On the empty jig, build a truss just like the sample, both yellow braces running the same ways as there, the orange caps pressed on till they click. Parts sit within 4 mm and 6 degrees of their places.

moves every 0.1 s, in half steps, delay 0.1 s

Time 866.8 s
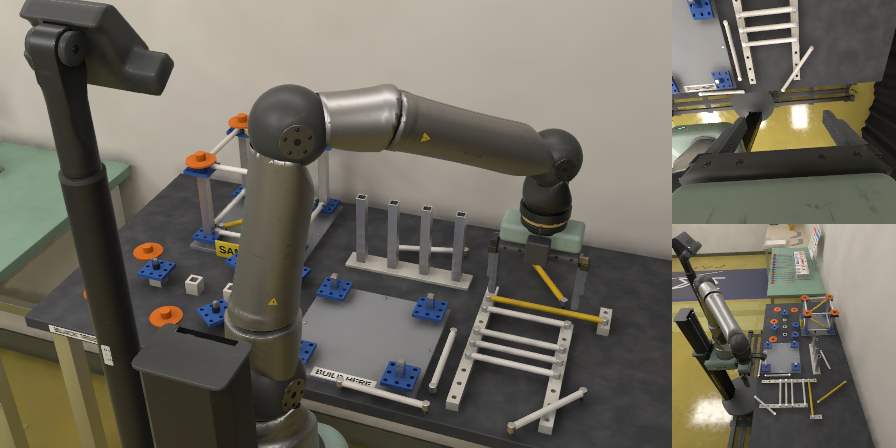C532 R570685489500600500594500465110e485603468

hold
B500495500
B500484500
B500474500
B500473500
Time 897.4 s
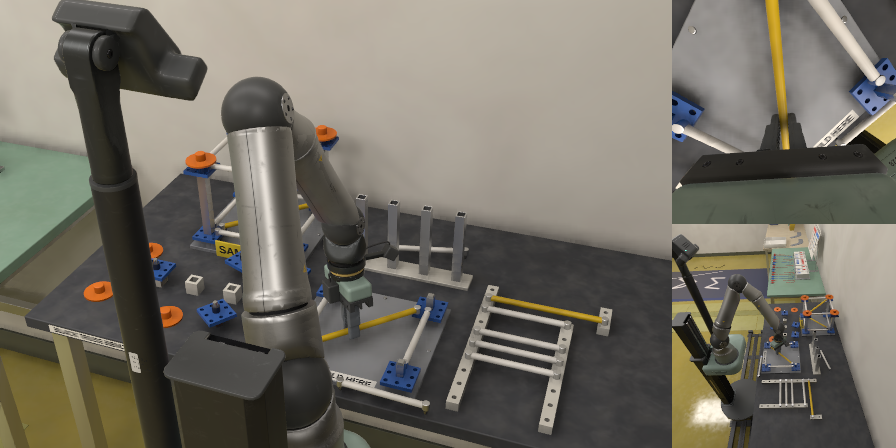C532 R503749544506599489541488410012e471617507

hold
hold
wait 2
R499490503
R500480504
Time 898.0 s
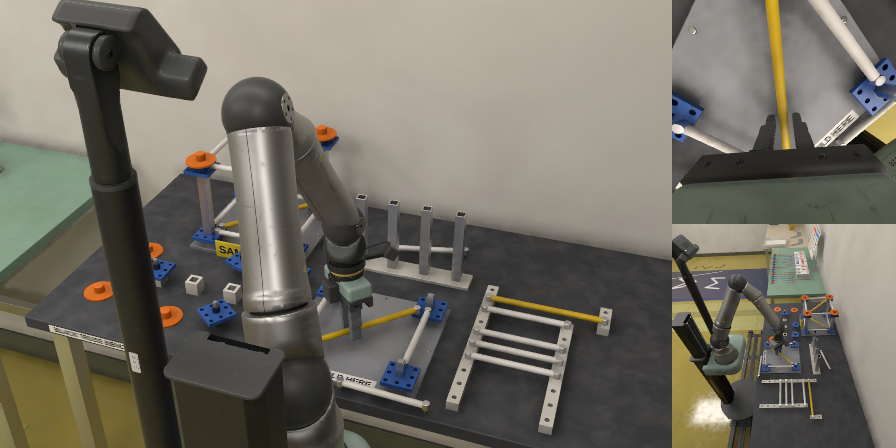C532 R503748544506599489541488410024e471617507

R508468503500502500500
R520462506500504500500
R547464512500510500500
R574470516500516500500
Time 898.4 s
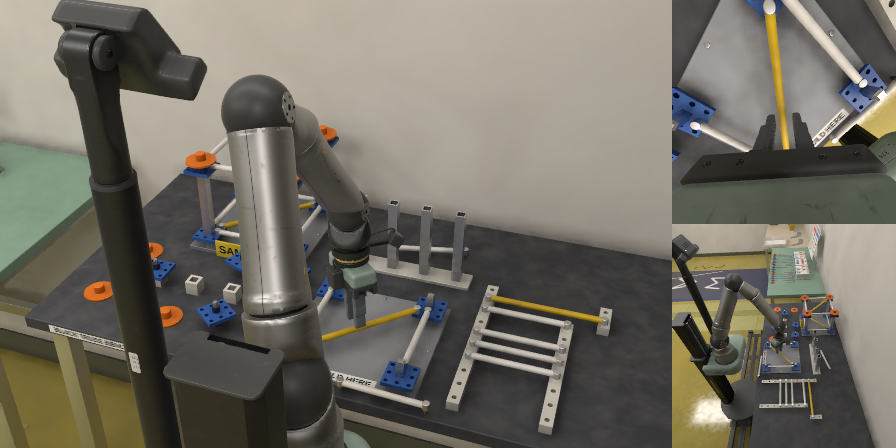C532 R507741546505599489539488409024e472614502

R592476516501522502500
R596480515501526502500
R599484516500528500500
R600486515502530499500
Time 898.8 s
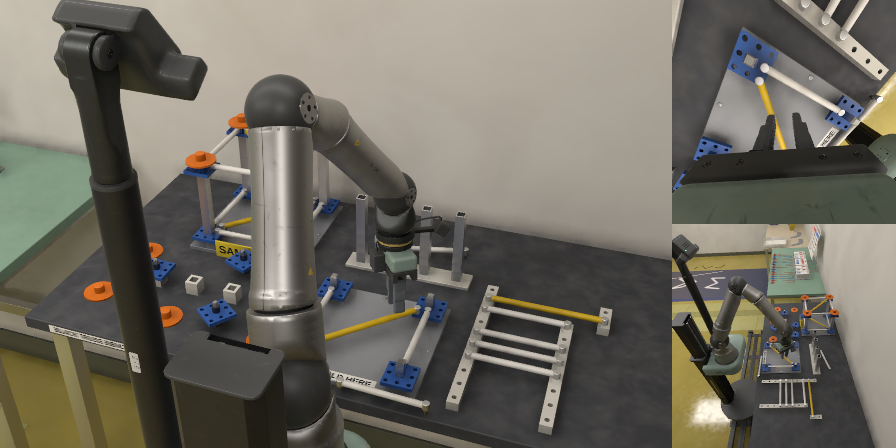C532 R527736549502599489522488403024e479616506

R600488515502530499500
R599490516500532500500
R599490518500532500500
R600490515500532500500
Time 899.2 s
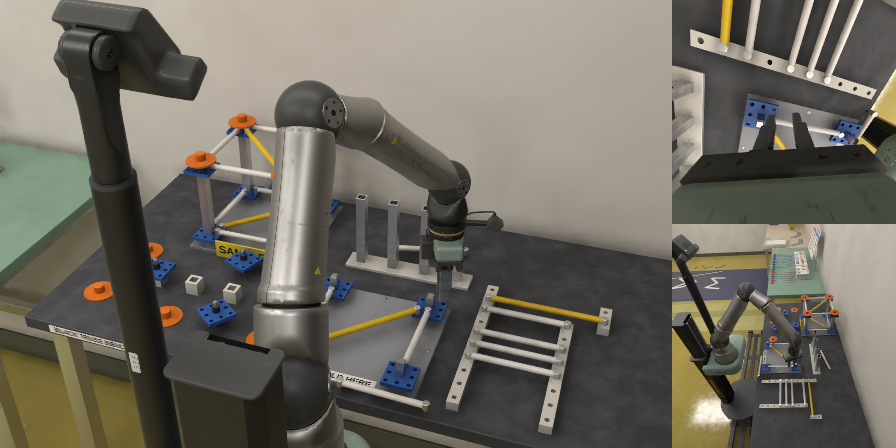C532 R549733553499599489498489401024e489621514

R600492515500530500500
R600496515499528498500
R600498515499526498500
R595502513500522500500e562556532
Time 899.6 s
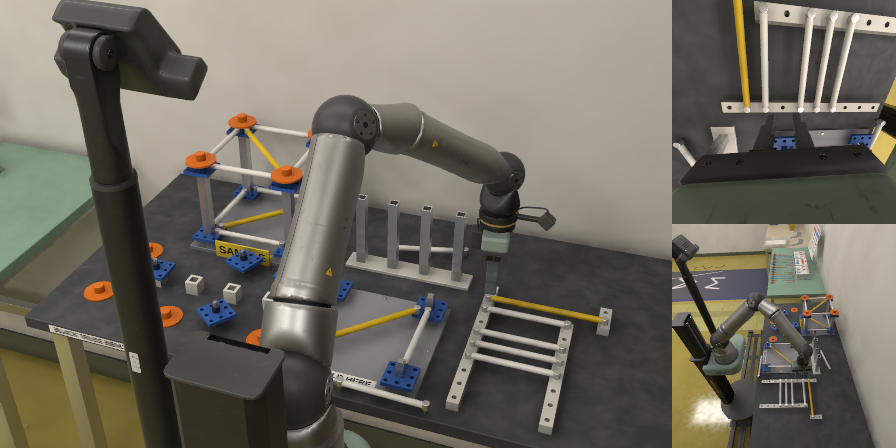C532 R572732556497599488476488404024e502631522

R578512509500516500500
R555520506500510500500
R527524501
R508526499502502499500
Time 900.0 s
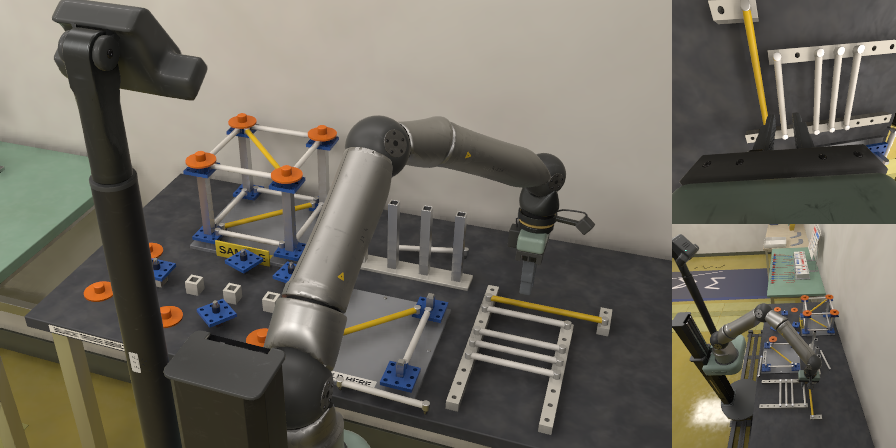C532 R587735558495599488465487407024e514642528

R499514498
R499504498
hold
hold
R500512500
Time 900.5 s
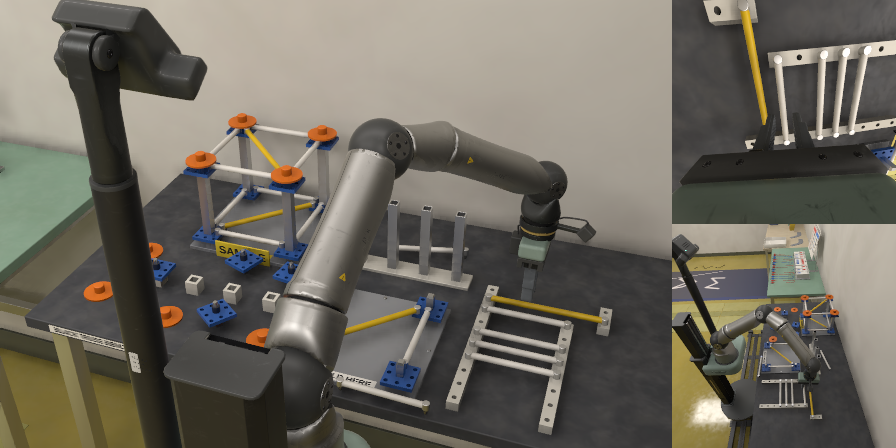C532 R587737558495599489465488407024e515643528

R500524500
R501536497
R500542496497498499500
R500540496
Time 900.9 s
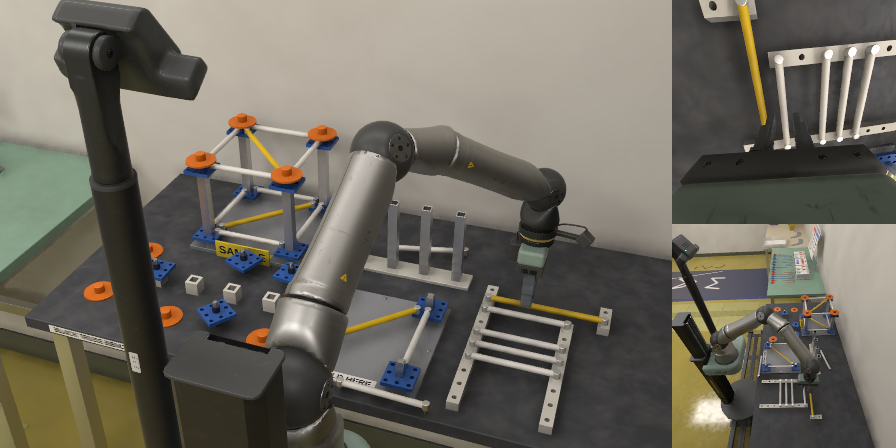C532 R587742558495599489465488407024e516645529

R498536496500500500500
R498528496
R499520498
R500512500
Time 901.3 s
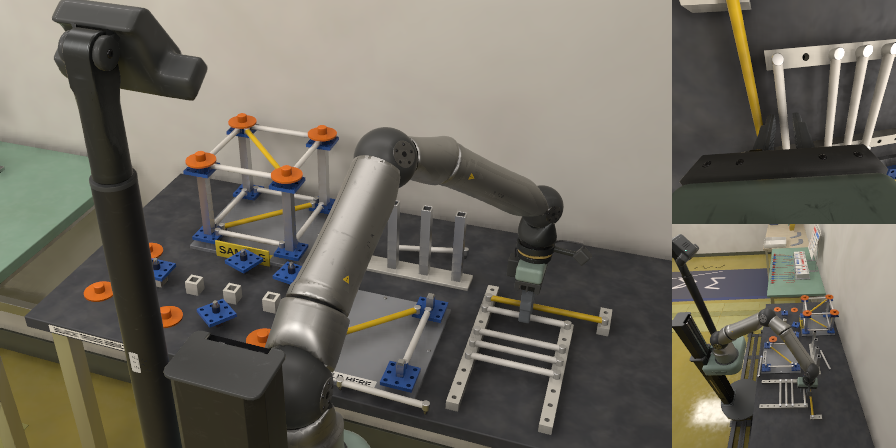C532 R587750557496599488465487407024e517649531

hold
hold
R500500500500500500476
hold
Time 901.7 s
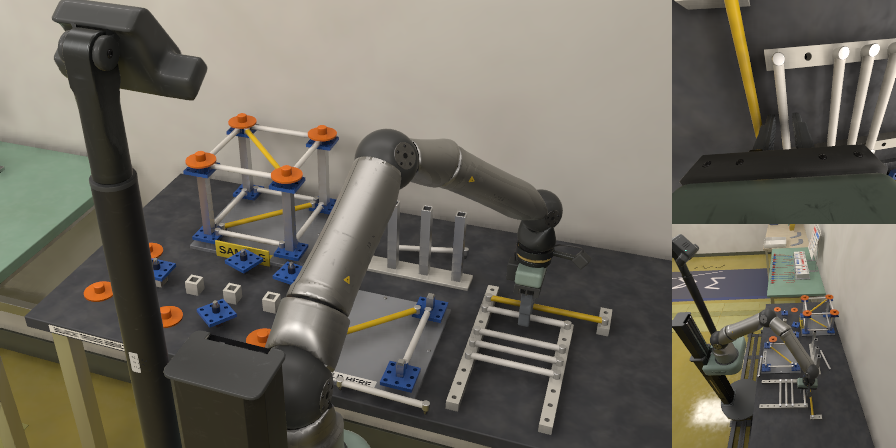C532 R587752557496599488465487407024e518649531

hold
hold
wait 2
R500488500
R497474499
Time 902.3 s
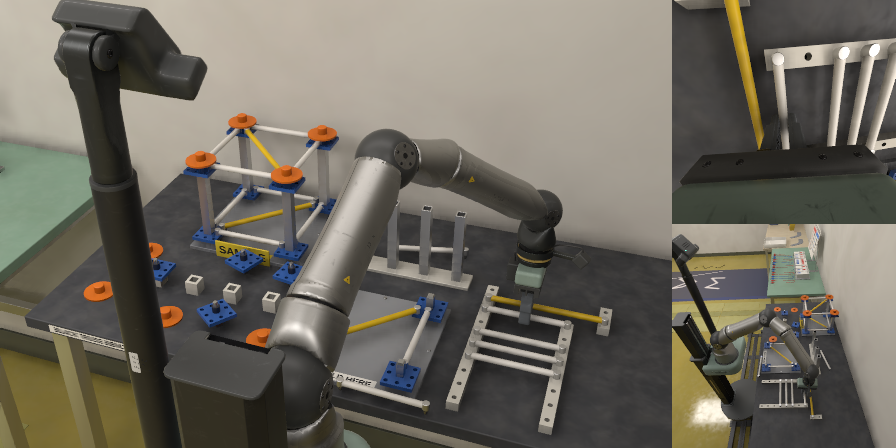C532 R587751557496599488465487407011e518649531

R482462493
R463456486
R435462476
R414472468
